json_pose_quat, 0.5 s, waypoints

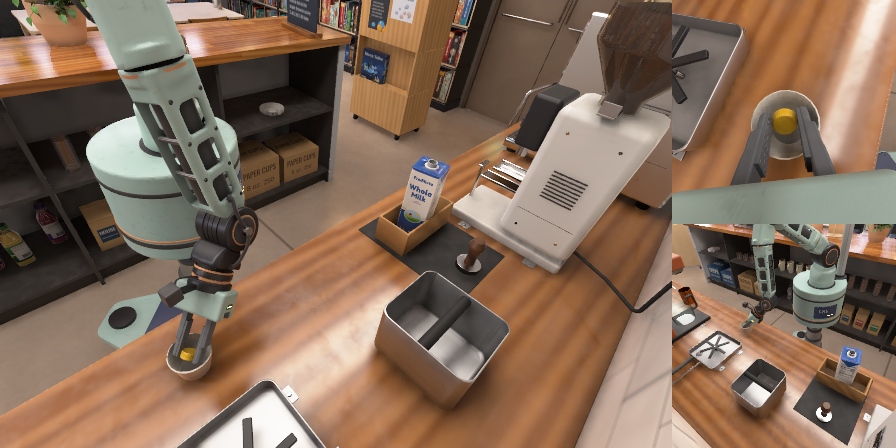R 205 -501 35, -20 -66 -72, -96 29 0, 26. Camera 410 -760 582, 3 75 -66, 100 3 8
{"arm": {"position": [0.205, -0.501, 0.035], "rotation": [0.299, 0.552, -0.746, 0.223], "gripper": 0.026}}

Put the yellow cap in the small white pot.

{"arm": {"position": [0.206, -0.501, 0.032], "rotation": [0.300, 0.550, -0.747, 0.223], "gripper": 0.000}}
